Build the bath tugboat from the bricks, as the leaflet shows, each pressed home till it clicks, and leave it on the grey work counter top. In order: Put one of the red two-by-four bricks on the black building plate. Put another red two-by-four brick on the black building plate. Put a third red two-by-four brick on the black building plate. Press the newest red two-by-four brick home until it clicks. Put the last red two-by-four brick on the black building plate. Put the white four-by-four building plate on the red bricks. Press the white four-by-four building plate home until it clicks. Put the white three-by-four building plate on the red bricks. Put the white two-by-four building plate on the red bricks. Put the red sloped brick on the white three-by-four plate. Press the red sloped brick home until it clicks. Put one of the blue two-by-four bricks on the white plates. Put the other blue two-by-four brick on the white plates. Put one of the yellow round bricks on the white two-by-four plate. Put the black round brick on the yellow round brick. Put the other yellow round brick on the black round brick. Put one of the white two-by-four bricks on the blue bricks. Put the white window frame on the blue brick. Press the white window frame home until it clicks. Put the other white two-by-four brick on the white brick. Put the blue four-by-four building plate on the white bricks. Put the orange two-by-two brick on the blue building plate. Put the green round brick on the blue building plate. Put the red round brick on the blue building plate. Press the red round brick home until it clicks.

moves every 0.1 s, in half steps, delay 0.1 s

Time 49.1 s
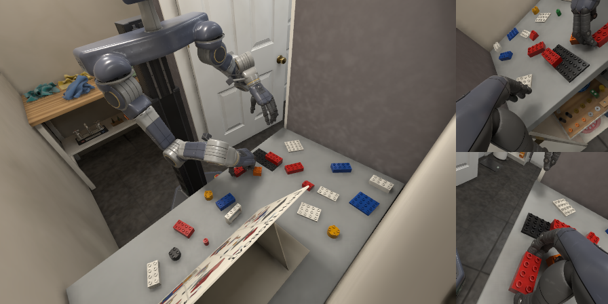C542 R491657399489598516580499560062t515508624i524584625m506585625r490541566l478539559e428644416 L519638456500600500445500584096t515512623i521394624m504394625r487393622l472396602e505634540

Rt501508500i500496500m500497499
Rt502525497i499489499m500490498r500500498l501500498
Rt503540491i499481497m500484496r500500497
Rt503543489i498479497m500481495l501500497
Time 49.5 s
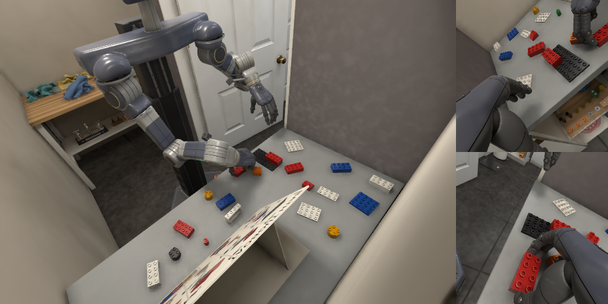C542 R491657399489598516580499560058t515510624i524583625m506583625r490541565l479539558e428644416 L519638456500600500445500584096t515512623i521394624m504394625r487393622l472396602e505634540

Rt503543488i498477496m500479494r500500497
Rm499478495r500500497l500500498
Rr500500497l500500498
Rr500500497l500500498
R497496499
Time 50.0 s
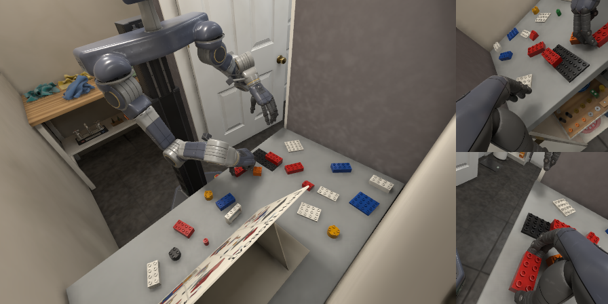C542 R491657399489598516580499560057t515511624i523583625m506583625r490540561l479540555e428644416 L519638456500600500445500584096t515512623i521394624m504394625r487393622l472396602e505634540

R498482501500504500500r500501497l500501498
R501466502500510500500
R505468502500522500500
R509478501500532500500r499501499l500501498
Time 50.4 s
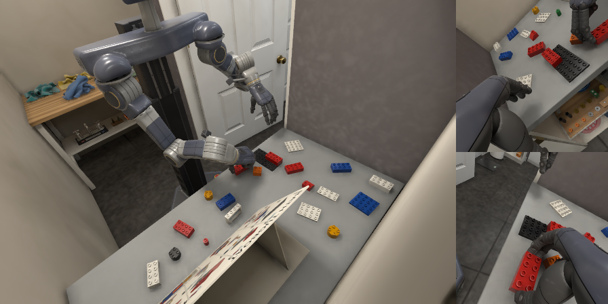C542 R492653399490598516582499557057t515511624i523583625m506583625r490541558l479540553e429644415 L519638456500600500445500584096t515512623i521394624m504394625r487393622l472396602e505634540

R513484501500536500500
R519486503500538500500
R521488505500538500500r500501499
R523488504499536498500
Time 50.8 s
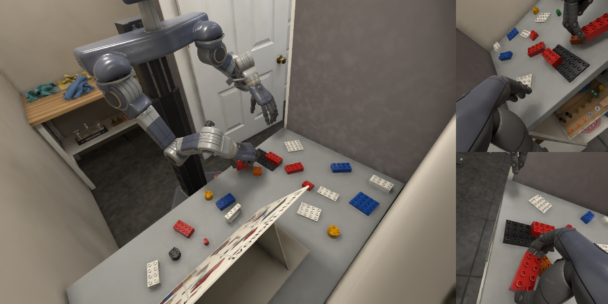C542 R495649399494598519594499533057t515511624i523583625m506583625r490542557l478541551e429645418 L519638456500600500445500584096t515512623i521394624m504394625r487393622l472396602e505634540

R526488505499536498500
R528490506500538500500
R528492506500538500500
R530494505500538500500
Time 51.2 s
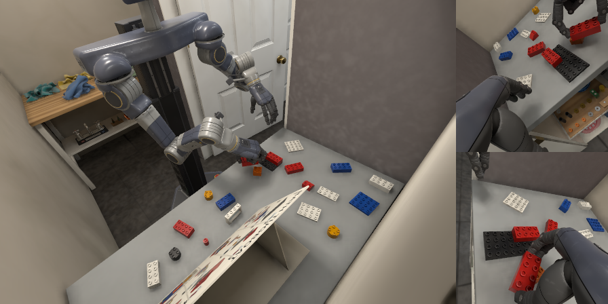C542 R502647400500598519600499504057t515511624i523583625m506583625r490543556l478541551e428645421 L519638456500600500445500584096t515512623i521394624m504394625r487393622l472396602e505634540

R530494505500538500500
R530494505499536498500
R528496506499536498500
R526498507500538500500
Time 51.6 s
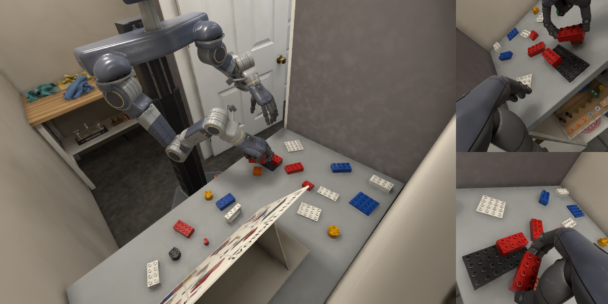C542 R509646401505598519597499476057t515511624i523583625m506583625r490543556l478541551e429645424 L519638456500600500445500584096t515512623i521394624m504394625r487393622l472396602e505634540

R526498505498538501500
R523500504498538501500
R519500505499538498500
R517502504499536498500
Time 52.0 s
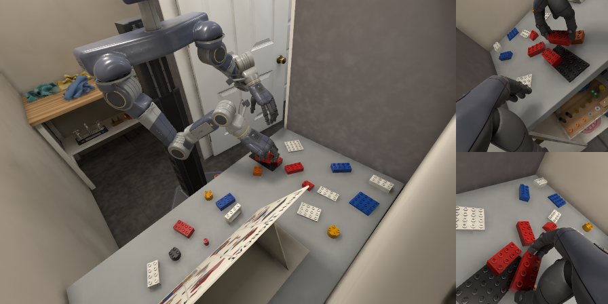C542 R516646402510598516586500449057t515511624i523583625m506583625r490543556l478541551e431644427 L519638456500600500445500584096t515512623i521394624m504394625r487393622l472396602e505634540

R512504504500536500500
R510504503500532500500
R505502502499520498500e506496515
hold
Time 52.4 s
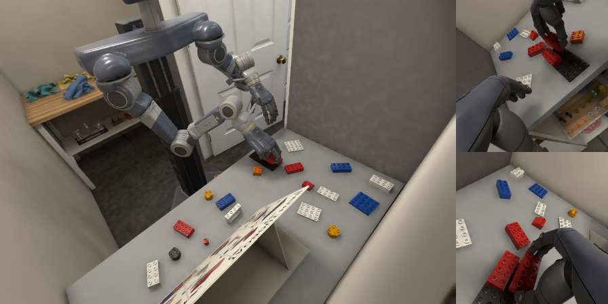C542 R520647403514598512569499428057t515511624i523583625m506583625r490543556l478541551e433643430 L519638456500600500445500584096t515512623i521394624m504394625r487393622l472396602e505634540

R496500501500500500500t502542488r500501500
hold
hold
hold
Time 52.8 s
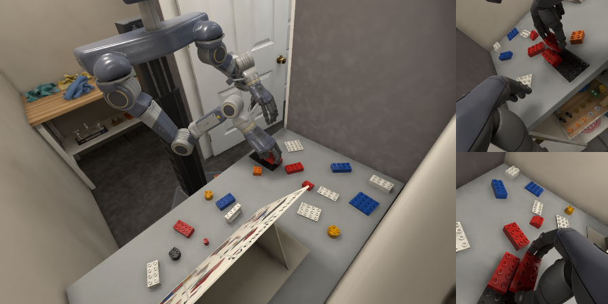C542 R520647403515598512567499425057t514511624i523583625m506583625r490543556l478541551e433643431 L519638456500600500445500584096t515512623i521394624m504394625r487393622l472396602e505634540

R493512498502500499500
R490524497
R492526497
R496522500
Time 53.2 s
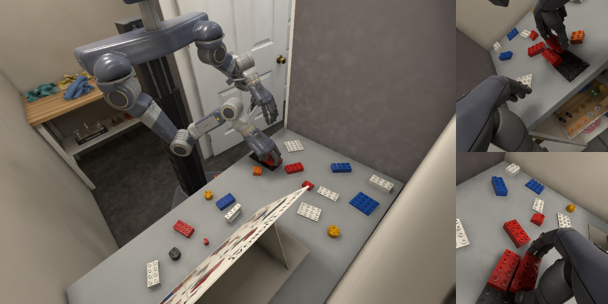C542 R519650403515598512567499425057t514511624i523583625m506583625r490543556l478541551e431644431 L519638456500600500445500584096t515512623i521394624m504394625r487393622l472396602e505634540

R499516503
R501512504
R501508502
R498506501
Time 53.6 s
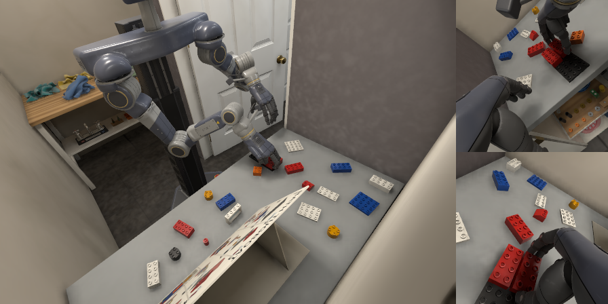C542 R519654403515598512567499425057t514511624i523583625m506583625r490543556l478541551e429645431 L519638456500600500445500584096t515512623i521394624m504394625r487393622l472396602e505634540

hold
R496502501501500502500
hold
hold
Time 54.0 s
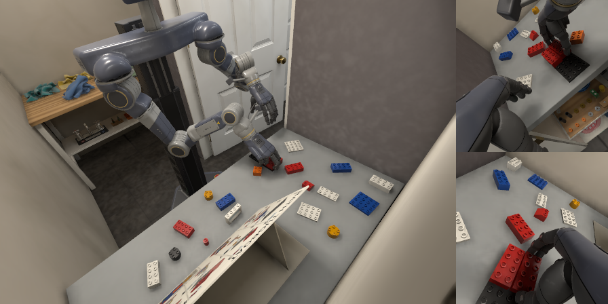C542 R519655403514598513567500425057t514511624i523583625m506583625r490543556l478541551e429645431 L519638456500600500445500584096t515512623i521394624m504394625r487393622l472396602e505634540

R498500501
R498498501500502500500
Rt505542488
R499498503500502500500
R498504501
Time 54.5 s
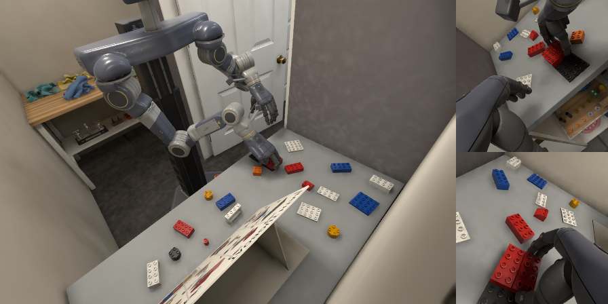C542 R519655403514598513566500425057t514511624i523583625m506583625r490543556l478541551e429645431 L519638456500600500445500584096t515512623i521394624m504394625r487393622l472396602e505634540

R496510501
R496514500
R496522500
R496528500
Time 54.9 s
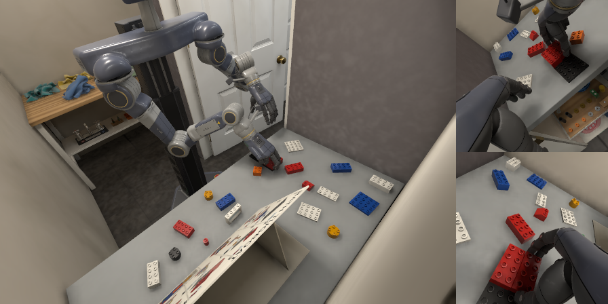C542 R520655403515598512566499425057t515511624i523583625m506583625r490543556l478541551e429645432 L518637456500600500445500584096t515512623i521394624m504394625r487393622l472396602e505634540

R496534500
R497538499
R496540501
R496540501
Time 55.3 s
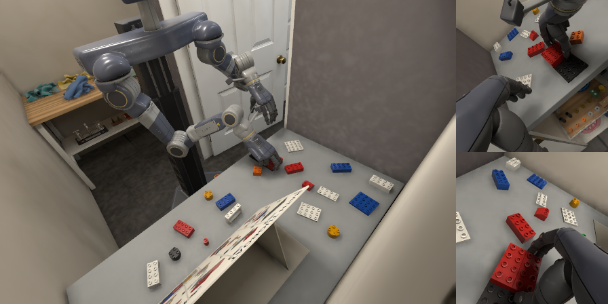C542 R520656403517598512566498425057t515510624i523582625m506582625r490543556l478541551e428646431 L518637456500600500445500584096t515512623i521394624m504394625r487393622l472396602e505634540

hold
hold
R496520501
R496504501t502534494i499484498m500485497
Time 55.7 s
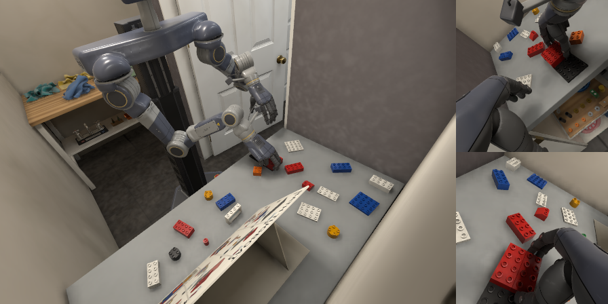C542 R520656403516598512566499425057t515510624i523582625m506582625r490543556l478541551e428646431 L518637456500600500445500584096t515512623i521394624m504394625r487393622l472396602e505634540

R496500501t501511499i500494499m500494499
Rt500499500i500501500m500501500
Rt500498500i500502500m500502500
Rt500497500i500503500m500503500
